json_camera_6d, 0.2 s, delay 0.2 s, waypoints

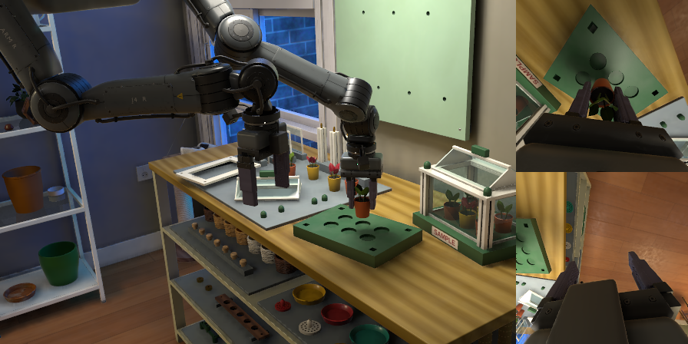R 16 33 1077, 7 94 32, -59 30 -75, 94. L 255 75 1389, 7 94 32, -95 -3 31, 40. Base. Camera 643, -7 -94 -32
{"right": {"position": [0.016, 0.033, 1.077], "rotation": [0.805, 0.133, -0.578, -0.589, 0.302, -0.750], "gripper": 0.094}, "left": {"position": [0.255, 0.075, 1.389], "rotation": [-0.299, 0.330, -0.895, -0.951, -0.030, 0.307], "gripper": 0.040}, "base": [0.000, 0.000, 0.000]}

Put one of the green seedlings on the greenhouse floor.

{"right": {"position": [0.016, 0.033, 1.077], "rotation": [0.805, 0.134, -0.578, -0.589, 0.302, -0.750], "gripper": 0.094}, "left": {"position": [0.261, 0.110, 1.360], "rotation": [-0.115, 0.332, -0.936, -0.990, 0.034, 0.134], "gripper": 0.036}, "base": [0.000, 0.000, 0.000]}
